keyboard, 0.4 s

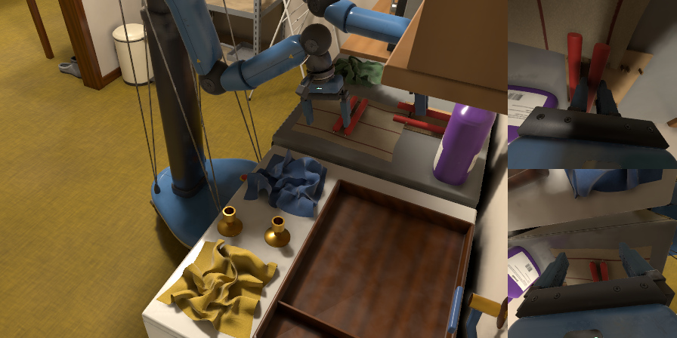R 201 664 934, 23 97 -12, -86 26 45, 94. L 504 712 1059, 23 97 -12, 47 0 88, 20. Base. Camera 1610, 0 67 74, 100 0 0

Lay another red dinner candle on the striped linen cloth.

L> a42 r17 w14 e9 x4
